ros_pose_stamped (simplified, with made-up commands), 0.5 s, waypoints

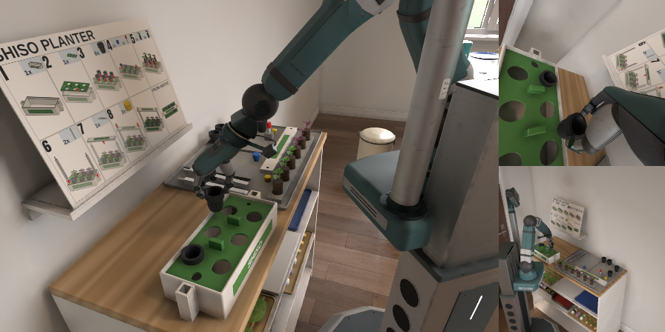R 138 525 1003, 18 1 -98, -8 100 -1, 27, tips 15 18 124, 15 74 126, 6 44 63. Base. Camera -497 587 1438, 84 -20 -51, -25 -97 -4
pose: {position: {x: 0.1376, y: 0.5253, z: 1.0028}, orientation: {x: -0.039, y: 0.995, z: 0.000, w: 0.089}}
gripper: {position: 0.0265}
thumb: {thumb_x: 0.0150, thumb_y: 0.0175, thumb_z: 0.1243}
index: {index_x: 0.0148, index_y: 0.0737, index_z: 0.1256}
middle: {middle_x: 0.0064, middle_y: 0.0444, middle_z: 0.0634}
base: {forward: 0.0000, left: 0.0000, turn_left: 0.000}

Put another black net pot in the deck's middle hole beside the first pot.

pose: {position: {x: 0.0862, y: 0.5435, z: 0.9895}, orientation: {x: -0.085, y: 0.993, z: 0.007, w: 0.085}}
gripper: {position: 0.0119}
thumb: {thumb_x: 0.0152, thumb_y: 0.0278, thumb_z: 0.1230}
index: {index_x: 0.0159, index_y: 0.0633, index_z: 0.1241}
middle: {middle_x: 0.0064, middle_y: 0.0444, middle_z: 0.0633}
base: {forward: 0.0000, left: 0.0000, turn_left: 0.001}
